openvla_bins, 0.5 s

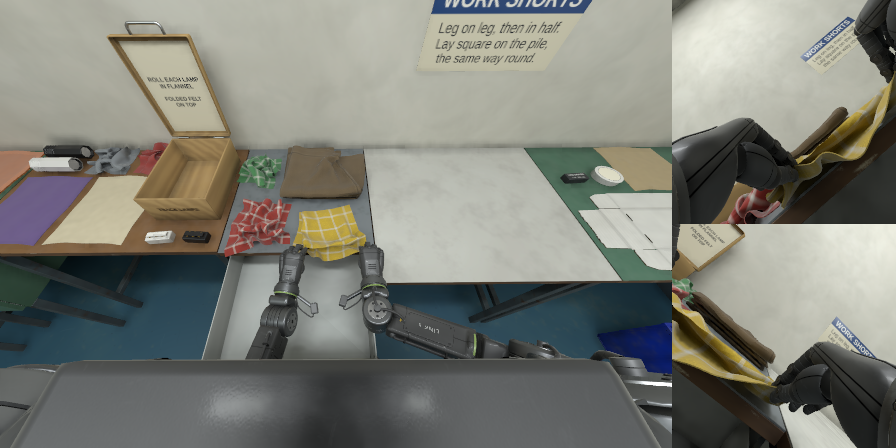R 80 77 667, -1 -21 98, -1 -98 -21, 0, tips 14 35 106, 19 44 106, 3 40 106, -11 38 103, -23 40 92. L -97 80 666, 11 -37 92, -8 92 37, 0, tips 13 -33 106, 19 -43 106, 4 -42 107, -10 -37 102, -23 -39 92. Base. Head 0 56. Camera 1408, 0 -56 -83

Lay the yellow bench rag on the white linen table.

128 125 121 126 128 129 0 128 128 128 128 128 128 128 128 128 128 128 128 128 128 128 127 125 122 120 128 130 1 128 128 128 128 128 128 128 128 128 128 128 128 128 128 128 128 128 128 128 128
